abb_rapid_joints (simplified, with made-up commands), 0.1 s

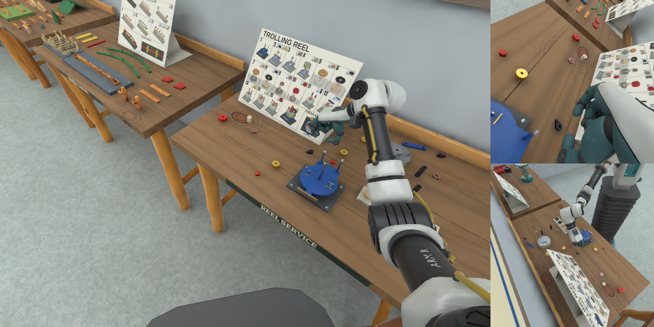R joints 38 28 79 50 -89 -38, 571 -362 951, -1 1 -100, 78 62 0, 17, tips 17 24 106, 17 68 107, 6 44 74, -10 40 66, -21 39 59. Torso joints 385. Base. Camera 77 -18 1483, 63 -11 -77, -18 -98 0
MoveAbsJ [37.7,28.2,78.6,50.2,-88.9,-38.5], v10, fine, tool0;
g_MoveTo 16.6;
Set_thumb [16.9,24.3,106.3];
Set_index [17.5,68.1,107.2];
Set_middle [6.0,43.6,74.0];
Set_ring [-9.8,39.9,65.9];
Set_little [-21.4,39.2,59.1];
Set_torso [385.4];
Set_base [0.0,0.0,0.0];

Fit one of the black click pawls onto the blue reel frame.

MoveAbsJ [41.5,24.0,65.7,45.8,-82.3,-46.0], v600, fine, tool0;
g_MoveTo 16.1;
Set_thumb [16.9,25.3,106.3];
Set_index [17.2,67.6,107.7];
Set_middle [6.0,43.6,75.0];
Set_ring [-9.8,40.9,66.1];
Set_little [-20.7,39.2,59.4];
Set_base [-0.1,-0.1,0.0];
